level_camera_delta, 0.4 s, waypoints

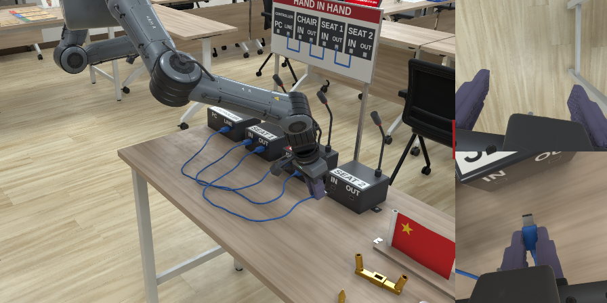R 240 677 1053, 31 94 15, 45 0 -89, 16. L -288 635 1815, 16 98 6, 36 0 -93, 94. Camera 740, 0 46 89, 100 0 0

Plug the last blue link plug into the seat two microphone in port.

R516508524500481501484 L500500500500500500500
